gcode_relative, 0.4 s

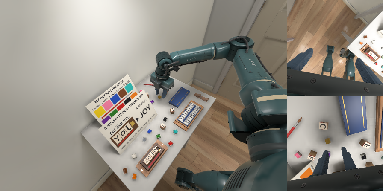R 368 -432 68, 3 6 -100, -89 46 0, 33. L 394 134 252, 0 0 -100, 0 -100 0, 110. Base. Camera 291 24 623, 23 -59 -77, -96 -26 -8

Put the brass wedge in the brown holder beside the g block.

T1 G91 G1 X2.2 Y-22.3 Z-12.3 A0.3 B-0.1 C0.1 S32.8
